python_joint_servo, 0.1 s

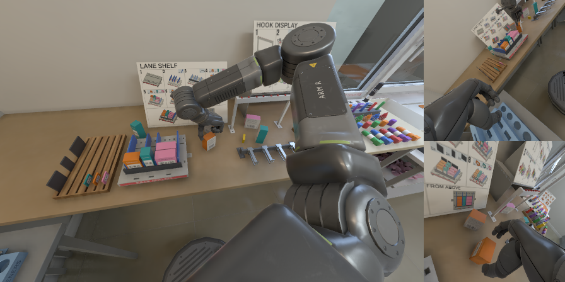R joints 122 42 -129 114 83 -96 150, 430 -300 88, 1 0 -100, 9 -100 0, 67, tips 15 6 124, 24 88 125, 6 88 125, -10 40 66, -22 39 60. L joints 78 107 -57 119 122 -71 -31, 304 400 207, 0 -1 -100, -70 71 0, 16, tips 14 -31 124, 24 -62 125, 6 -62 125, -10 -40 66, -22 -39 60. Torso joints 269. Base. Head -36 45. Camera 86 -46 507, 53 -42 -74, -58 -81 4
right.servo_j([2.132, 0.738, -2.256, 1.986, 1.449, -1.680, 2.613])
right.gripper.move(0.067)
right.move_thumb(0.015, 0.006, 0.124)
right.move_index(0.024, 0.088, 0.125)
right.move_middle(0.006, 0.088, 0.125)
right.move_ring(-0.010, 0.040, 0.066)
right.move_little(-0.022, 0.039, 0.060)
left.servo_j([1.360, 1.866, -0.999, 2.077, 2.129, -1.244, -0.549])
left.gripper.move(0.016)
left.move_thumb(0.014, -0.031, 0.124)
left.move_index(0.024, -0.062, 0.125)
left.move_middle(0.006, -0.062, 0.125)
left.move_ring(-0.010, -0.040, 0.066)
left.move_little(-0.022, -0.039, 0.060)
torso.move(0.269)
base.move(0.000, 0.000, 0.000)
head.move(-0.624, 0.781)

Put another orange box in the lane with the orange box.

right.servo_j([2.094, 0.732, -2.265, 1.985, 1.420, -1.661, 2.631])
right.gripper.move(0.066)
right.move_thumb(0.015, 0.007, 0.124)
right.move_index(0.024, 0.086, 0.125)
right.move_middle(0.006, 0.087, 0.125)
right.move_little(-0.021, 0.039, 0.060)
left.move_thumb(0.015, -0.032, 0.124)
left.move_ring(-0.010, -0.040, 0.065)
left.move_little(-0.021, -0.039, 0.060)
